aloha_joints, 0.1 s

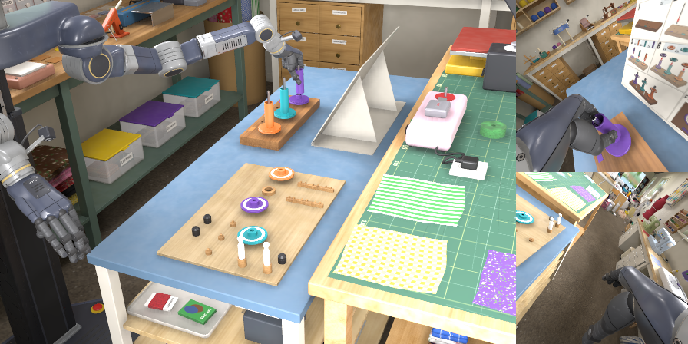R joints 43 49 -34 118 35 -115 18, 457 -257 173, 0 0 -100, 100 0 0, 96, tips 15 -12 123, 21 106 124, 4 106 125, -13 107 122, -28 104 102. L joints 81 77 -57 40 36 -64 48, 372 830 116, 18 4 -98, -1 -100 -4, 8, tips 29 -31 124, 15 -63 125, 7 -45 62, -10 -43 56, -22 -42 51. Torso joints 528. Base. Camera 1282 -827 808, -48 73 -48, 85 53 -5
[1.416, 1.350, -0.998, 0.689, 0.635, -1.116, 0.829, 0.08, 0.029, -0.031, 0.124, 0.015, -0.063, 0.125, 0.007, -0.045, 0.062, -0.010, -0.043, 0.056, -0.022, -0.042, 0.051, 0.753, 0.848, -0.599, 2.061, 0.604, -2.008, 0.310, 1.00, 0.015, -0.012, 0.123, 0.021, 0.106, 0.124, 0.004, 0.106, 0.125, -0.013, 0.107, 0.122, -0.028, 0.104, 0.102, 0.528, 0.000, 0.000, 0.000]

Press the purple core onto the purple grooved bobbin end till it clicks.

[1.426, 1.331, -1.000, 0.709, 0.624, -1.100, 0.842, 0.00, 0.023, -0.057, 0.114, 0.021, -0.036, 0.114, 0.007, -0.044, 0.063, -0.011, -0.043, 0.056, -0.021, -0.041, 0.051, 0.753, 0.848, -0.599, 2.061, 0.604, -2.008, 0.310, 1.00, 0.015, -0.012, 0.123, 0.021, 0.106, 0.124, 0.004, 0.106, 0.125, -0.013, 0.107, 0.122, -0.028, 0.104, 0.102, 0.528, 0.000, 0.000, 0.000]
